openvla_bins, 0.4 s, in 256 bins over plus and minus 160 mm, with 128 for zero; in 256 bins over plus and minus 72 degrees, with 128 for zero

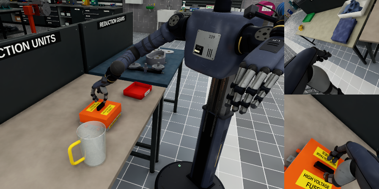R -226 30 1054, -2 88 48, -94 -18 29, 32, tips 15 23 124, 24 70 125, 6 71 125, -10 40 66, -21 39 60. L 239 4 448, -2 88 48, 82 -26 52, 96, tips 15 12 123, 21 -106 124, 4 -106 125, -13 -107 122, -28 -104 102. Base. Camera 659, 2 -88 -48

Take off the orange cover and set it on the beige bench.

127 134 131 128 128 128 58 128 134 126 128 124 127 128 123 127 128 128 127 128 128 127 128 128 128 128 128 128 255 128 128 128 128 128 128 128 128 128 128 128 128 128 128 128 128 128 128
